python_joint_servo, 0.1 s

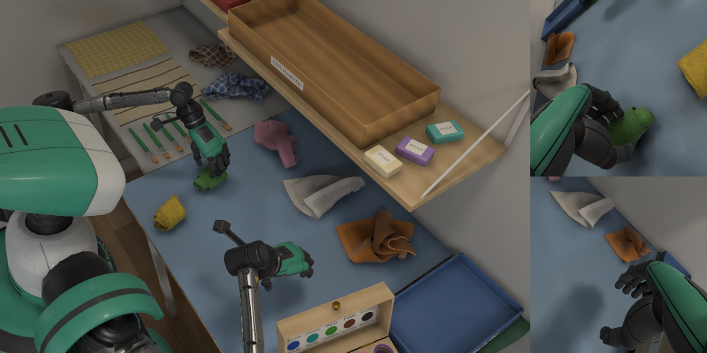R joints 70 78 -52 141 61 -77 55, 441 -208 128, 1 0 -100, 99 11 1, 60, tips 15 9 124, 21 84 125, 4 84 125, -13 85 121, -27 87 109. L joints 65 62 -50 105 95 -76 -43, 496 217 57, -2 10 -99, -21 97 10, 41, tips 15 -19 124, 21 -75 125, 4 -75 125, -13 -75 122, -27 -77 109. Torso joints 170. Base. Camera 79 -652 1092, 39 54 -75, 82 -57 1
right.servo_j([1.227, 1.362, -0.901, 2.456, 1.059, -1.344, 0.963])
right.gripper.move(0.060)
right.move_thumb(0.015, 0.009, 0.124)
right.move_index(0.021, 0.084, 0.125)
right.move_middle(0.004, 0.084, 0.125)
right.move_ring(-0.013, 0.085, 0.121)
right.move_little(-0.027, 0.087, 0.109)
left.servo_j([1.126, 1.075, -0.870, 1.824, 1.663, -1.326, -0.752])
left.gripper.move(0.041)
left.move_thumb(0.015, -0.019, 0.124)
left.move_index(0.021, -0.075, 0.125)
left.move_middle(0.004, -0.075, 0.125)
left.move_ring(-0.013, -0.075, 0.122)
left.move_little(-0.027, -0.077, 0.109)
torso.move(0.170)
base.move(0.000, 0.000, 0.000)

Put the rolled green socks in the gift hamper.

right.servo_j([1.227, 1.363, -0.901, 2.456, 1.059, -1.343, 0.962])
right.move_middle(0.004, 0.085, 0.125)
left.servo_j([1.071, 1.112, -0.828, 1.820, 1.751, -1.262, -0.822])
left.gripper.move(0.045)
left.move_thumb(0.015, -0.016, 0.124)
left.move_index(0.021, -0.077, 0.125)
left.move_middle(0.004, -0.077, 0.125)
left.move_ring(-0.013, -0.078, 0.122)
left.move_little(-0.027, -0.080, 0.109)
